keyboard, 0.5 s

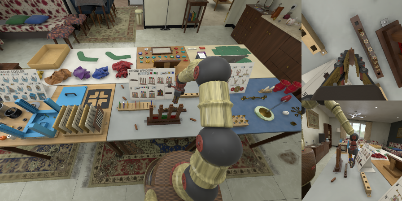R 223 837 590, 0 100 1, -39 1 -92, 15. Base. Camera 915, 0 82 58, 100 0 0

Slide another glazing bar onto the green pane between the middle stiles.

> a48 r102 s50 q10 x15
